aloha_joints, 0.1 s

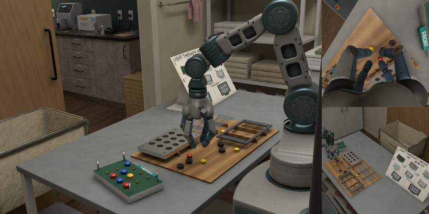R joints 74 -94 10 119 0 50 20, 414 -51 96, 1 0 -100, 100 -1 1, 32, tips 0 -26 157, 26 0 157, 0 26 157, -25 0 158. Torso joints 584. Base. Camera -276 959 634, 61 -73 -32, -78 -63 -5
[1.294, -1.633, 0.166, 2.083, 0.001, 0.881, 0.353, 0.20, 0.000, -0.026, 0.157, 0.026, 0.000, 0.157, 0.000, 0.026, 0.157, -0.025, 0.000, 0.158, 0.584, 0.000, 0.000, 0.000]

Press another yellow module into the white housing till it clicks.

[1.319, -1.633, 0.166, 2.122, -0.005, 0.856, 0.347, 0.20, 0.000, -0.025, 0.157, 0.026, 0.000, 0.158, 0.000, 0.025, 0.157, -0.025, 0.000, 0.157, 0.584, 0.000, 0.000, 0.000]
